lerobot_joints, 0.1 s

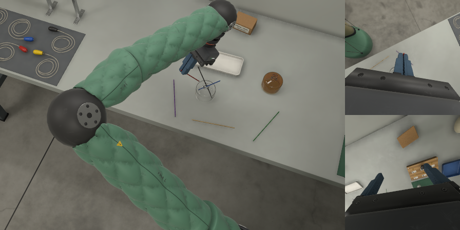R joints 111 12 -94 67 -72 98 -125, 894 68 254, 0 0 -100, 0 -100 0, 110. L joints 2 132 -4 116 121 -102 -14, 485 592 243, -43 27 -86, 53 85 0, 2. Torso joints 447. Camera -127 320 1309, 39 20 -90, 46 -89 1
{"right_j1.pos": 110.8, "right_j2.pos": 12.1, "right_j3.pos": -94.0, "right_j4.pos": 66.5, "right_j5.pos": -71.7, "right_j6.pos": 98.2, "right_j7.pos": -125.0, "right_grip.pos": 100, "left_j1.pos": 2.1, "left_j2.pos": 131.6, "left_j3.pos": -3.6, "left_j4.pos": 115.6, "left_j5.pos": 120.8, "left_j6.pos": -101.9, "left_j7.pos": -13.9, "left_grip.pos": 1, "t1.pos": 447.3}

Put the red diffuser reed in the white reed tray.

{"right_j1.pos": 110.8, "right_j2.pos": 12.1, "right_j3.pos": -94.0, "right_j4.pos": 66.5, "right_j5.pos": -71.7, "right_j6.pos": 98.2, "right_j7.pos": -125.0, "right_grip.pos": 100, "left_j1.pos": 2.0, "left_j2.pos": 129.9, "left_j3.pos": -2.0, "left_j4.pos": 113.1, "left_j5.pos": 120.6, "left_j6.pos": -101.7, "left_j7.pos": -17.7, "left_grip.pos": 0, "t1.pos": 447.3}
